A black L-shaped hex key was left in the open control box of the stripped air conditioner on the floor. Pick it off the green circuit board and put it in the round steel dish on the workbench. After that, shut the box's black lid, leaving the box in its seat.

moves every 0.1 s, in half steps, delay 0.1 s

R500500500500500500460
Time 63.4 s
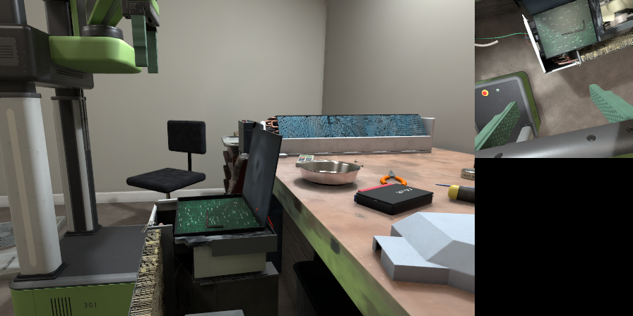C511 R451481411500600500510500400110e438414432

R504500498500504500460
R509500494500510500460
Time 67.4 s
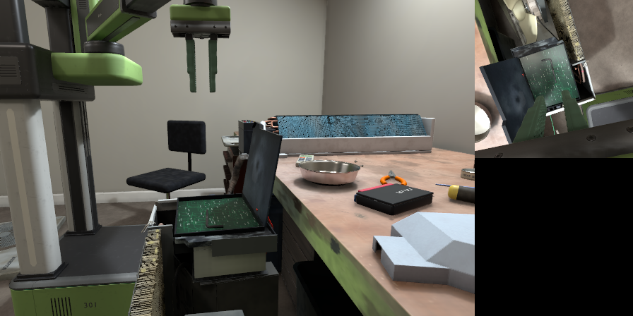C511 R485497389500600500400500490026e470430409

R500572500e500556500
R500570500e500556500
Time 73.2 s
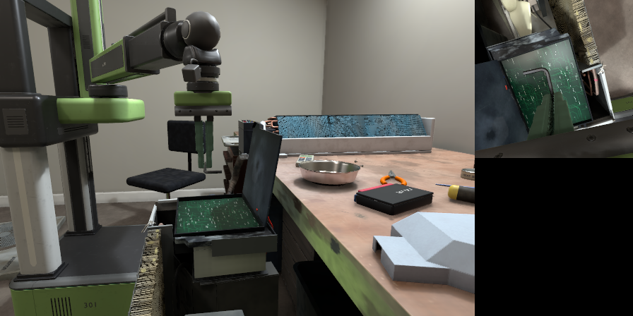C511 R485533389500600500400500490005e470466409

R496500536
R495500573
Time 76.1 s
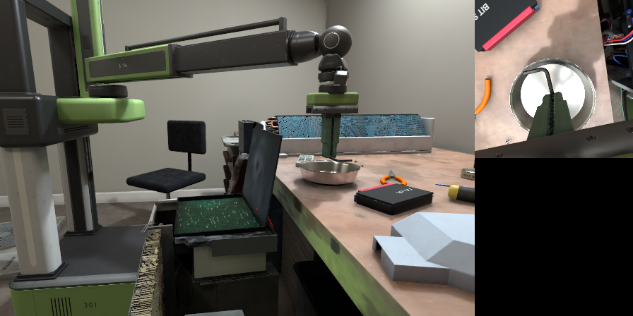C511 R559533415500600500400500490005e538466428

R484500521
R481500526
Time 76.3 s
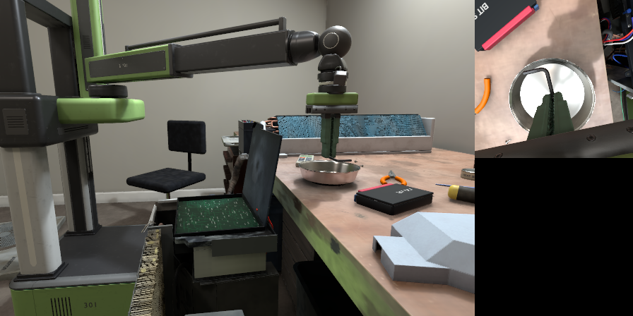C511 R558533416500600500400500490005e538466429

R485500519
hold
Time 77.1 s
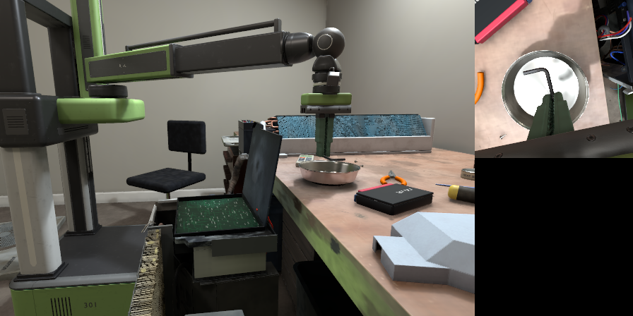C511 R556533419500600500400500490005e535466432

R500558500e500554500
R500560500e500556500
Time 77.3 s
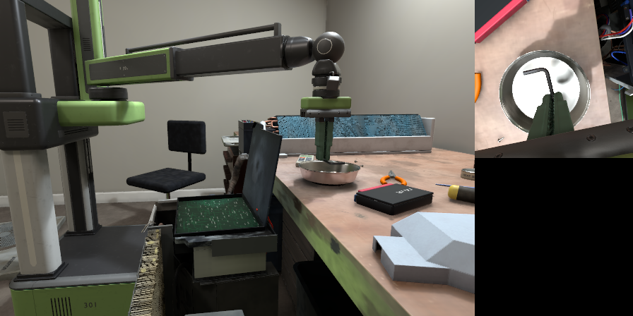C511 R556537419500600500400500490005e535470432

R500550500e500550500
R500532500e500532500
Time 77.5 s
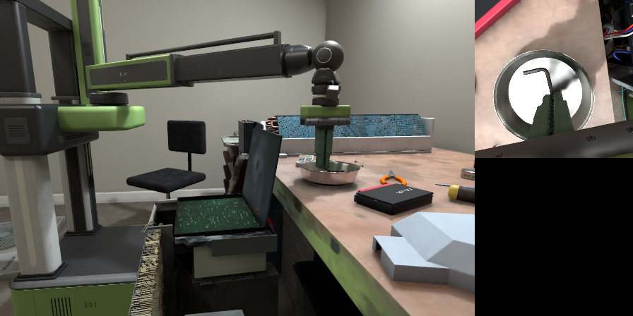C511 R556542419500600500400500490005e535475432

hold
hold
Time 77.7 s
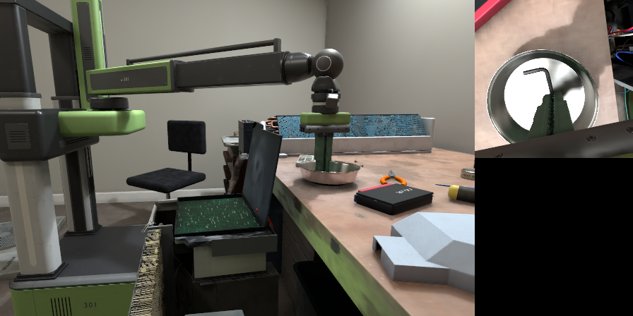C511 R556545419500600500400500490005e535478432

hold
R500500500500500500514
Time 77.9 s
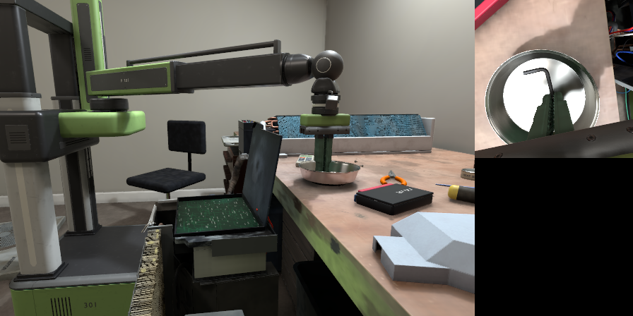C511 R556546419500600500400500490005e535479432

hold
hold
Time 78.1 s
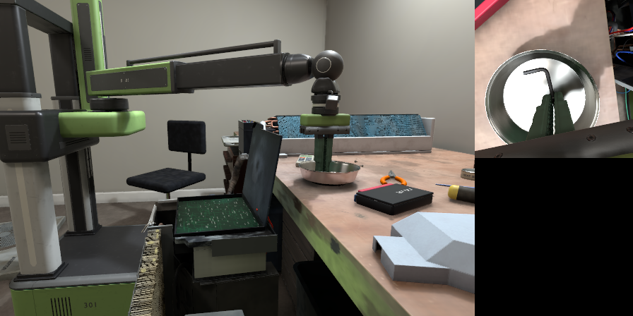C511 R556546419500600500400500490013e535479432

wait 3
R500496500
R500486500e500486500
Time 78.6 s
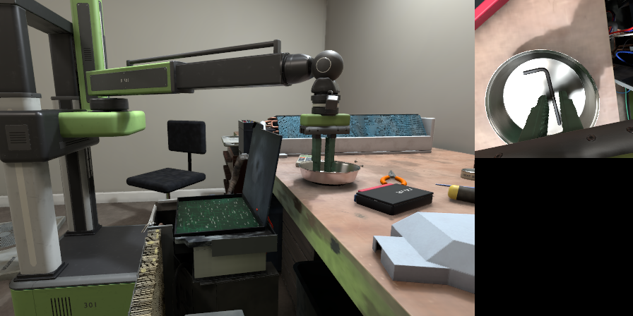C511 R556546419500600500400500490019e535479432

R500468500e500468500
R500454500e500454500
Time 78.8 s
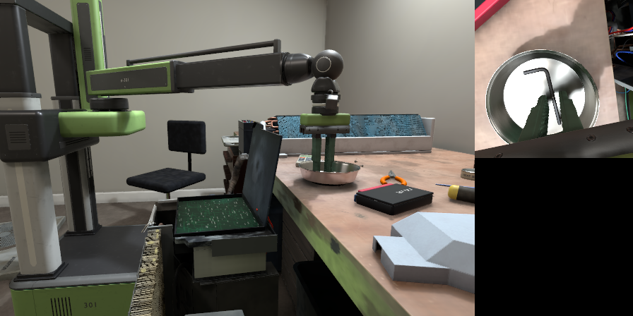C511 R556545419500600500400500490019e535478432

R500452500e500452500
R500462500e500462500
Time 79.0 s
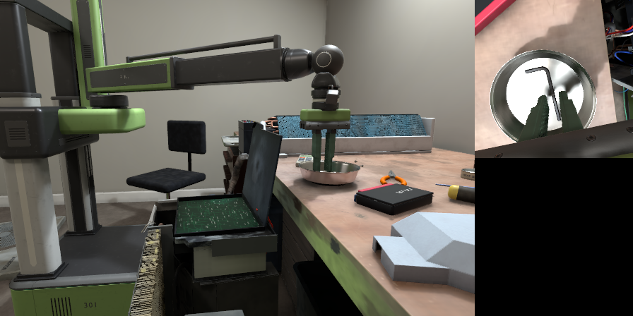C511 R556542419500600500400500490019e535474432

hold
hold
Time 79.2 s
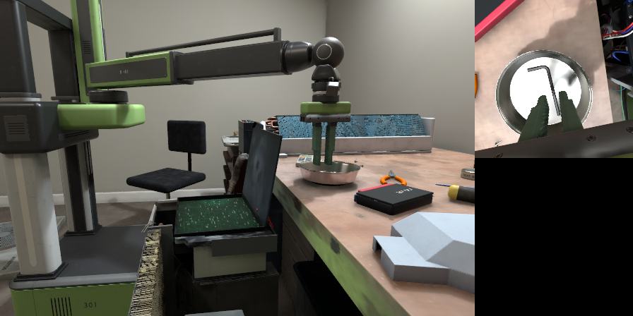C511 R556538419500600500400500490019e535471432

hold
hold
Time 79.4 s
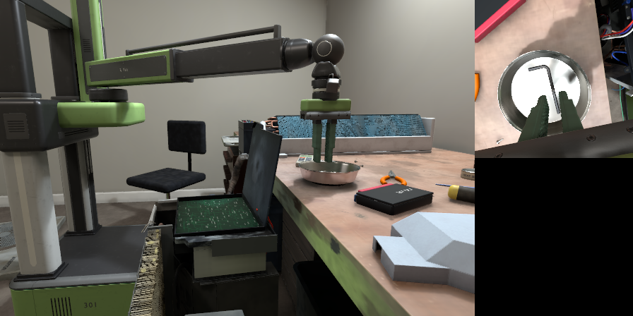C511 R556537419500600500400500490019e535470432

R484500495493500510500
R468498491487500520500
R449492486478500531500
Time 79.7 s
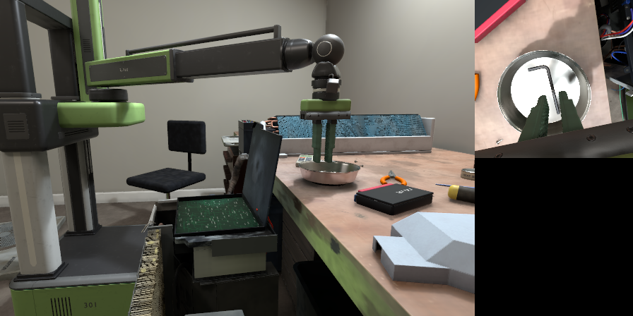C511 R556537419499600499400499490019e535470432

R440484485474500536500
R436474485472500539500
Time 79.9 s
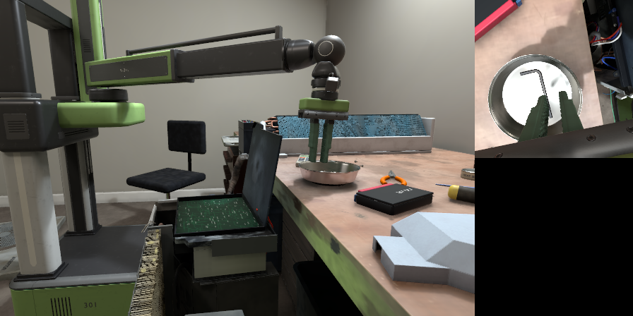C511 R552537417491599494401490490019e536470434

R437466483471500541500
R439458484470500542500
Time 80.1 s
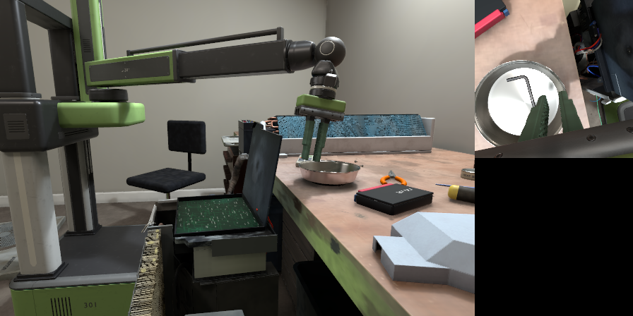C511 R546535416480597486403479492019e538470438

R443450489470500542500
R446442491470500542500
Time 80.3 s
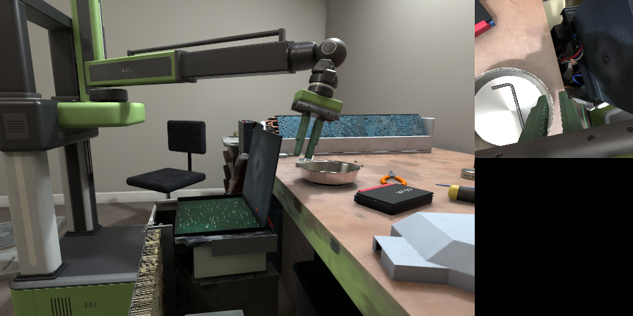C511 R541532415469592478406467494019e540470441

R446438491471500541500
R439442491475500534500
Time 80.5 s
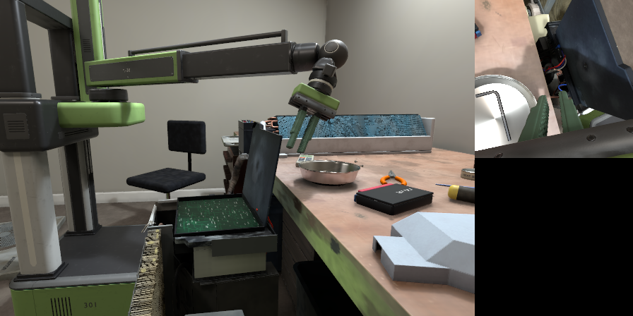C511 R536527414458586470411455497019e542470445

R428450489481502528500
R421464486487500520500
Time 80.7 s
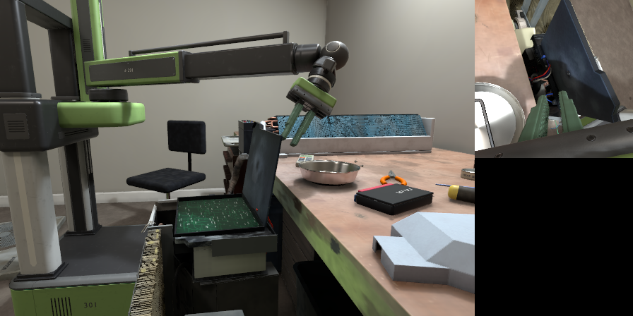C511 R531522413449578464416446501019e543470448

R417476484491500513500
R414490485497500505500
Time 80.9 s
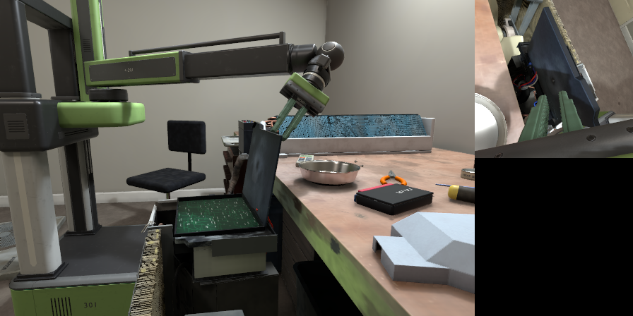C511 R525519412444573461420440504019e540470449

R414500485
R414508485502500497500
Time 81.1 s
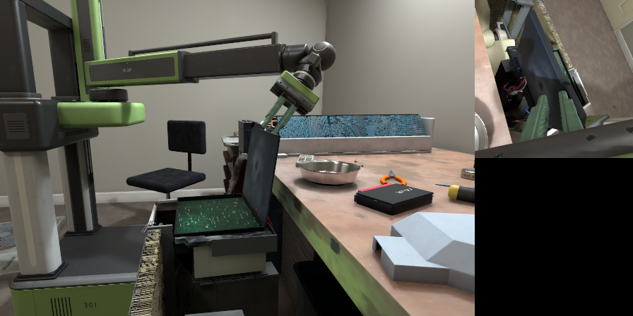C511 R518517411442571460421439504018e534470449

R414516485505500492500
R416524486509500487500
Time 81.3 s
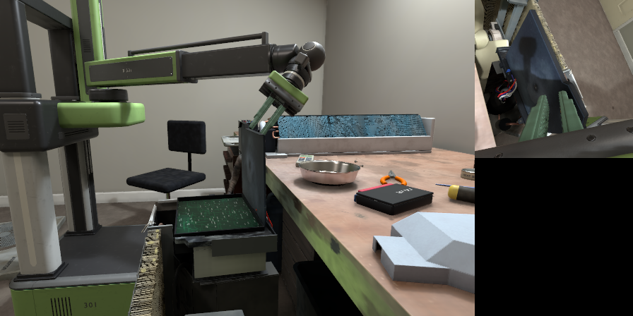C511 R511518410443571460421439504019e527470449

R421530486513502484500
R425538487516502479500
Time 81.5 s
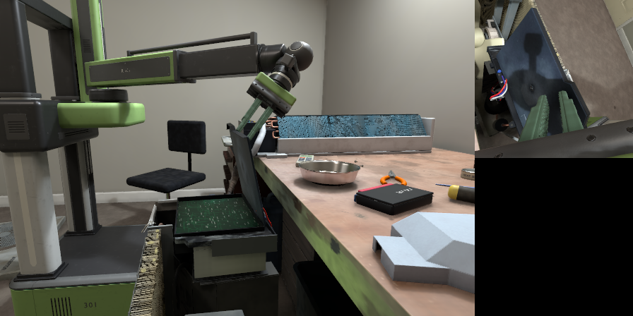C511 R503520409445574461419441503019e519470447

R428544489519500474500
R434550488524500468500
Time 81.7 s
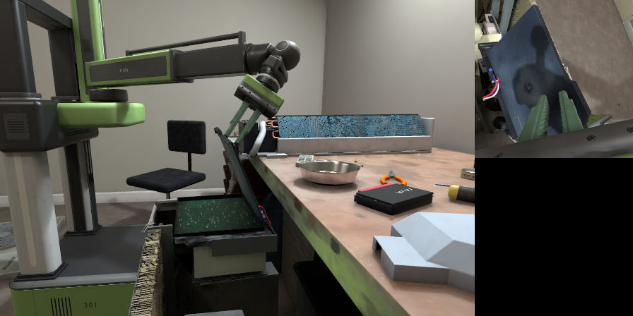C511 R497522408448578464416445501019e510470445

R440554490527500463500
R452552493529502459500
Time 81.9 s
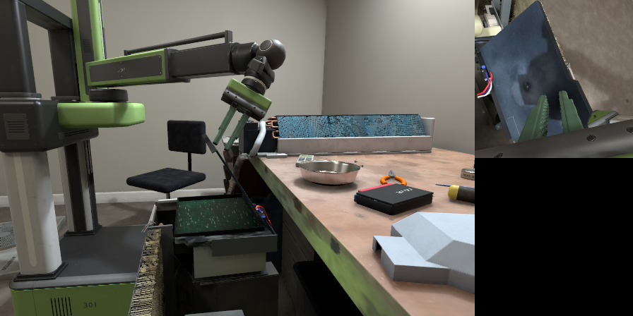C511 R491526407455584469412452498019e501470442

R463546495528500456500
R474540495528500456500
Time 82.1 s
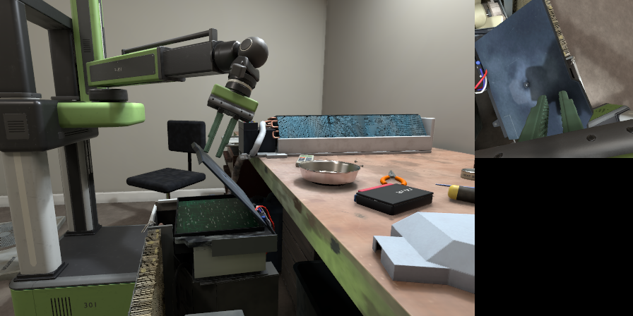C511 R486530406465591477407463495019e490470438

R483530496527500458500
R489522498527500463500
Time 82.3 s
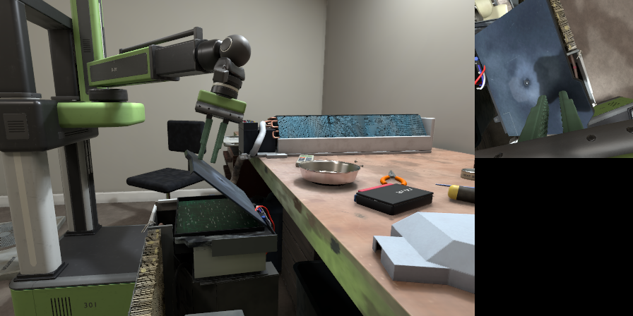C511 R483535406480597486403478492019e476470431

R494514498521500468500
R498506499514500478500
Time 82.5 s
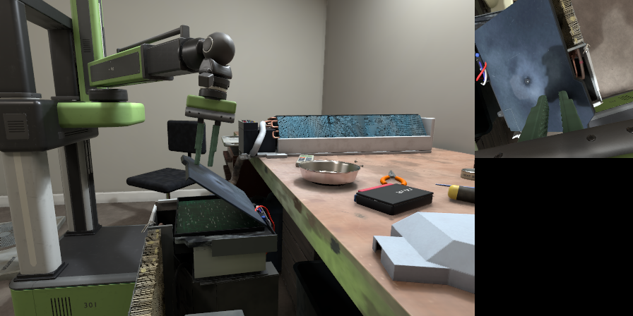C511 R482536406487599492401487491019e473470429

R501502498
hold
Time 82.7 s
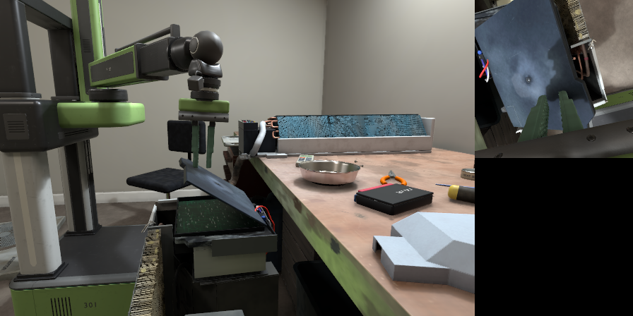C511 R481537406495600497401495491019e468470426

hold
hold
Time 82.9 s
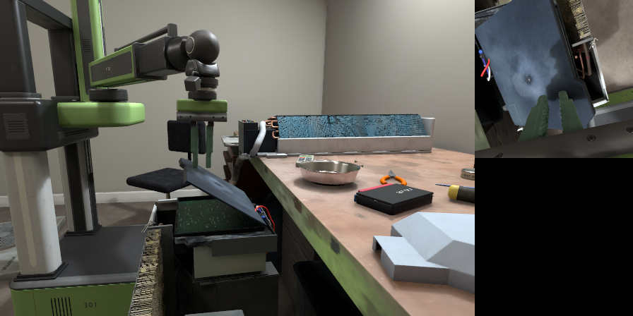C511 R481537406497600498400496491018e467470426

R503506499
R503518499e498516499
R503534499e498534499
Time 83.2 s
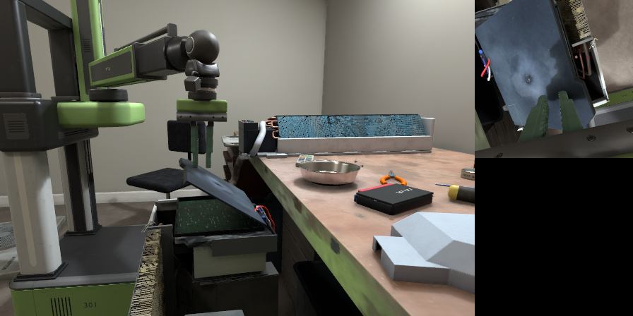C511 R481537406497600498400496491019e467470426

R506554499e498546499
R507568500e498554499
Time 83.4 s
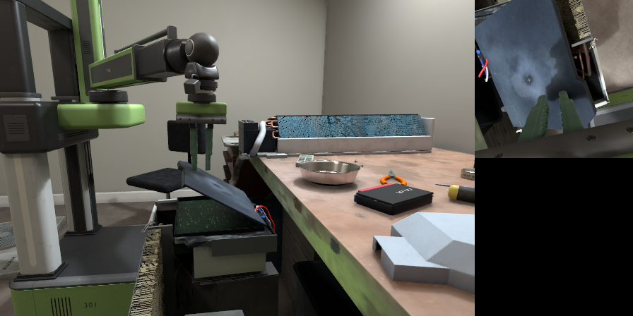C511 R481539406496600498401496491019e467472426

R507572500e497558498
R507572500e497558498
